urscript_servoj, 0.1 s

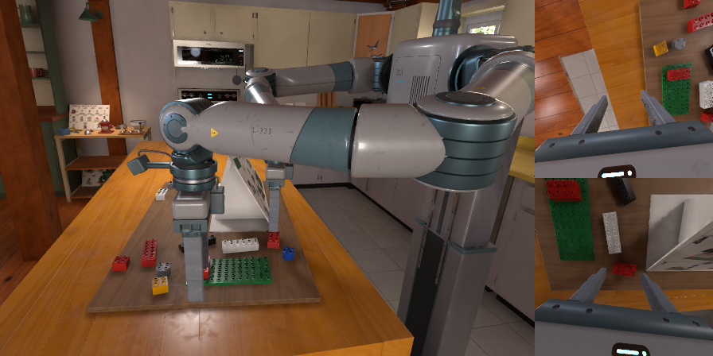R joints 85 10 -104 101 -98 77 -72, 517 48 1045, 0 -1 -100, -25 -97 1, 82. L joints 77 41 -78 74 80 -90 26, 716 342 1096, 0 -1 -100, -11 -99 1, 77. Torso joints 916. Base. Camera 702 809 1430, -20 -93 -32, -98 20 3
servoj([1.4866, 0.1699, -1.8085, 1.7643, -1.7040, 1.3455, -1.2651]) # right
rq_move(92) # right
servoj([1.3500, 0.7120, -1.3695, 1.2966, 1.3969, -1.5704, 0.4608]) # left
rq_move(101) # left
set_torso([0.916])
set_base([0.000, 0.000, 0.0000])

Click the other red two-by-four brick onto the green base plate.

servoj([1.4723, 0.1678, -1.8178, 1.7618, -1.7249, 1.3341, -1.2545]) # right
servoj([1.3411, 0.7357, -1.3897, 1.2592, 1.3990, -1.5368, 0.4054]) # left
set_base([0.000, 0.000, 0.0004])
